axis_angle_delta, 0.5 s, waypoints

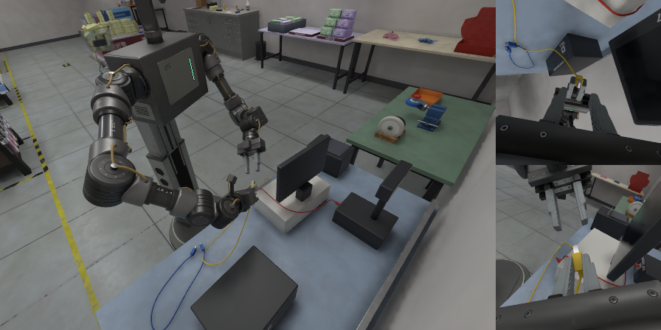R 537 -225 236, 4 92 -39, 88 15 45, 14. L 510 -157 265, 37 -82 -45, 88 15 45, 36. Base. Camera 790 -741 871, -34 66 -67, 91 41 -6

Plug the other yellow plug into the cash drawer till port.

right position: 0.0 0.0 0.0; rotation: -0.69 0.59 -0.41 0.1; gripper: 0.0
left position: 0.0 0.0 0.0
base: 0.9 0.0 -3.2
